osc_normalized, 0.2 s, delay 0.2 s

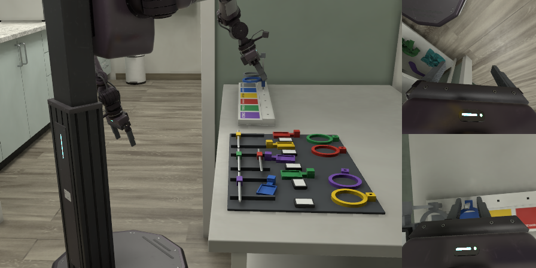R 659 -104 902, 35 -36 -87, -71 -70 0, 36. L 220 270 637, 30 0 -96, 0 100 0, 110. Base. Camera -733 -1353 1305, 61 72 -33, 76 -65 -1

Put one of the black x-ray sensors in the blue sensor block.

[-0.102, 0.059, 0.082, -0.002, 0.004, 0.028, 0.35, 0.000, 0.000, 0.000, 0.000, 0.000, 0.000, -1.00, 0.000, 0.000, 0.000]
